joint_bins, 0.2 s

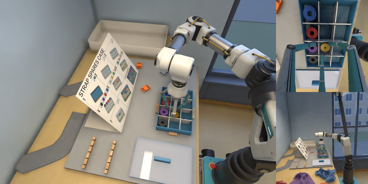R joints 102 51 -79 126 -83 99 105, 405 -138 64, 0 0 -100, -87 50 0, 52, tips 0 -32 200, 28 16 200, -28 16 199. Torso joints 202. Base. Camera 464 353 816, 14 -60 -79, -98 -18 -3

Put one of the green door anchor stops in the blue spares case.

131 142 133 131 134 132 118 74 128 128 128 128 128 128 128 128 128 128 128 128 128
